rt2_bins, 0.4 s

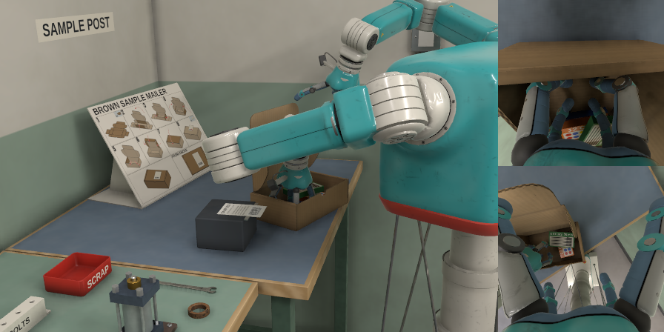R 428 -72 237, 39 -1 -92, -73 -61 -30, 126, tips 0 -97 106, 98 0 107, 0 54 123, -82 0 119. L 426 91 21, 18 -9 -98, 65 75 5, 37, tips 0 26 122, 25 0 121, 0 -25 122, -25 0 122. Base. Camera -445 1093 554, 68 -67 -30, -71 -70 -4

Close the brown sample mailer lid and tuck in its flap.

0 188 179 139 122 114 158 0 128 128 128 128 128 128 128 128 128 128 128 128 127 128 120 123 118 128 162 128 139 132 143 128 134 128 113 134 114 128 134 128 128 128
